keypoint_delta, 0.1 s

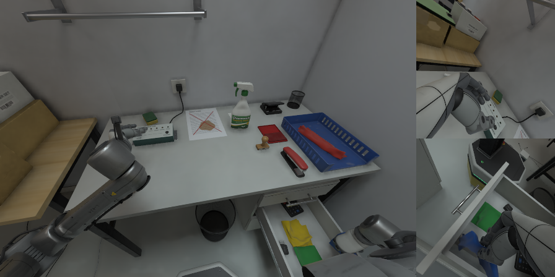R 629 832 160, 52 85 9, -84 53 -15, 0, tips 16 36 135, 25 51 135, 6 54 136, -11 52 131. L -266 368 449, 34 36 87, 94 -21 -28, 34, tips 14 -25 134, 25 -75 135, 6 -76 135, -11 -77 131. Base. Head -11 43. Camera 1296, 0 68 73, 100 0 0

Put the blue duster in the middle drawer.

R505516499502498501510494502t502517495i498495498m500496498r500500500 L500500500504499499496501501t499501500 B500500500
